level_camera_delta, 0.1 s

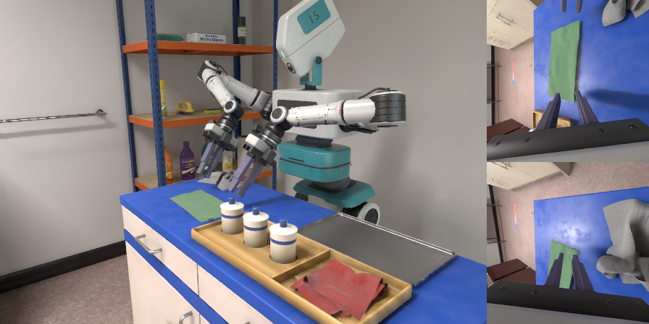R -144 334 1203, -41 81 -42, 68 58 44, 22. L -25 339 1024, -55 81 -18, 58 53 62, 37. Base. Camera 404, 0 24 97, 100 1 0

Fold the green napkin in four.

R495488511503501498504 L498491506508486496506 B500500500
